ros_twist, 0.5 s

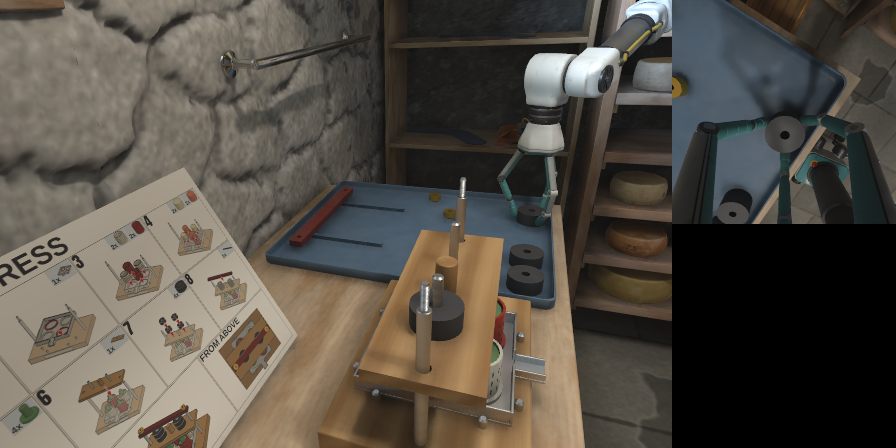R 428 -342 24, 0 0 -100, -100 9 0, 48, tips 0 -30 198, 28 16 199, -25 16 200. Base. Camera 531 621 453, 31 -85 -43, -95 -31 -6

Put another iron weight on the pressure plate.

twist: {linear: {x: 0.019, y: 0.138, z: 0.152}, angular: {x: 0.01, y: 0.00, z: 0.04}}
gripper: {position: 0.033}
thumb: {thumb_x: 0.000, thumb_y: -0.002, thumb_z: 0.002}
index: {index_x: 0.000, index_y: 0.000, index_z: 0.000}
middle: {middle_x: 0.001, middle_y: -0.002, middle_z: 0.000}
cmd_vel: {linear: {x: 0.000, y: 0.000}, angular: {z: 0.000}}
